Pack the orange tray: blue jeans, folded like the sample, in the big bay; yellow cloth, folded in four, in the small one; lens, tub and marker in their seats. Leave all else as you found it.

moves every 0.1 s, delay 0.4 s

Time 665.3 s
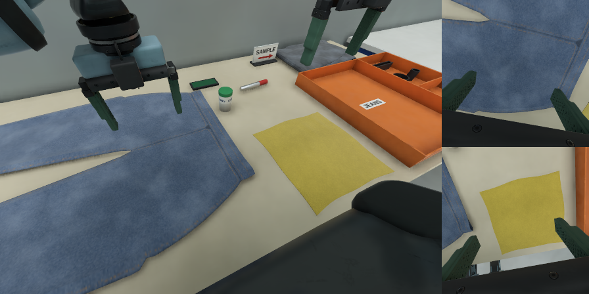C550 R554538339500600500592500540110e611491287 L465556314500600500592500540110e412512258 E476549

hold
E509500
E533499
E567498
E600497
E625497
E636496
E631496
E611497
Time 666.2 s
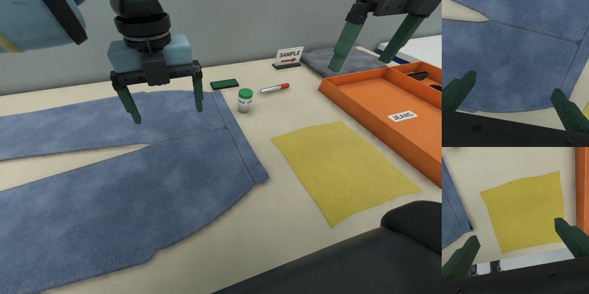C550 R577539324500600500598500519110e621491261 L484557320500600499598500518110e421512277 E489549

E579498
hold
hold
hold
hold
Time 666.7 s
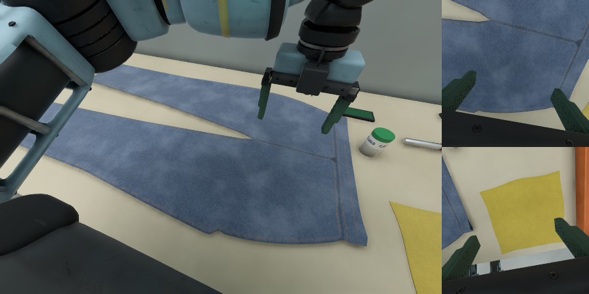C549 R619539258500600500590500456110e616491181 L542557310500600499590500456110e466513315 E526548

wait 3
E495500
E478498
E451495
E419492
E389490
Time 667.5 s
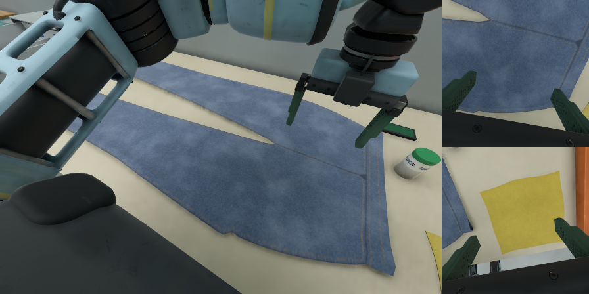C549 R620539250500600500587500451110e612491174 L547557308500600499587500450110e471513317 E530548

E364488
E347486
E339485
E340485
E349486
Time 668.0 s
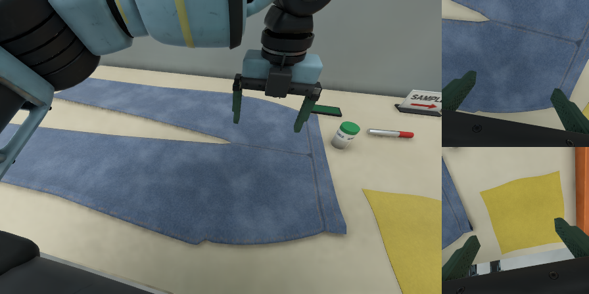C547 R600540299500600500600500492110e625492226 L509558320500600499600500491110e437514296 E505546

E367488
E393491
E425493
E458496
hold
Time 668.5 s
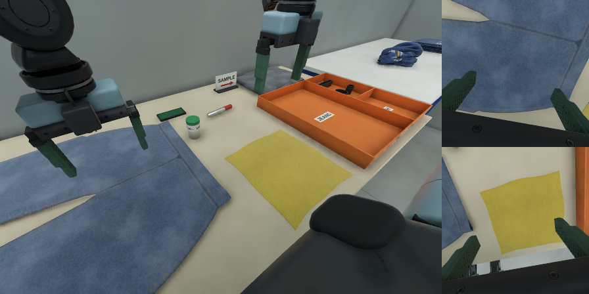C542 R515542349500600500573500568110e586494319 L439560296501600500574500568110e407515227 E457541

hold
hold
hold
hold
hold
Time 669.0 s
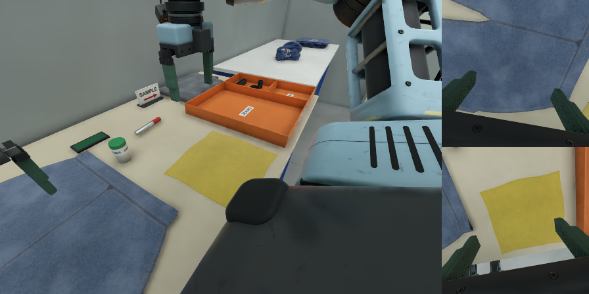C541 R483542349500600500553500585110e559495337 L423560278501600500554500584110e411516203 E442540

B502500500
B511500500
B526500500
B541500500
B551500500
B555500500
B553500500
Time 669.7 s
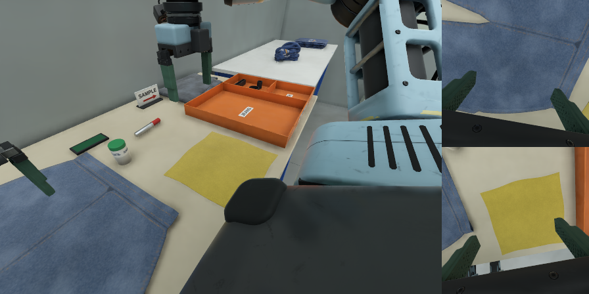C541 R483542349500600500553500585110e558495338 L423560278500600500553500585110e410516203 E442540

B545500500
B532500500
B515500500
hold
hold
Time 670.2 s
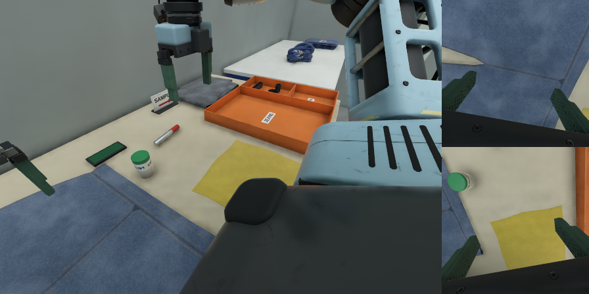C541 R483542349500600500553500585110e560494337 L423560278501600500553500584110e411516202 E442540

hold
hold
hold
hold
hold
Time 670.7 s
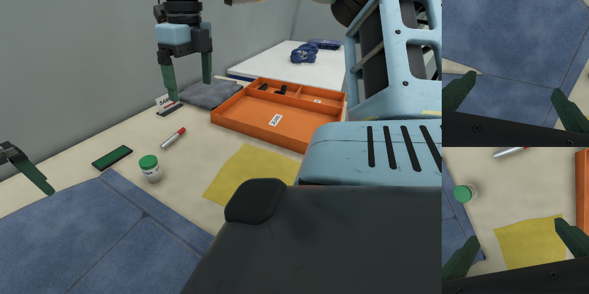C541 R483542349500600500553500585110e558495338 L423560278500600500554500584110e410516203 E442540

hold
hold
R506499519501503501500
R512499538503507502500
R515499546503508503500
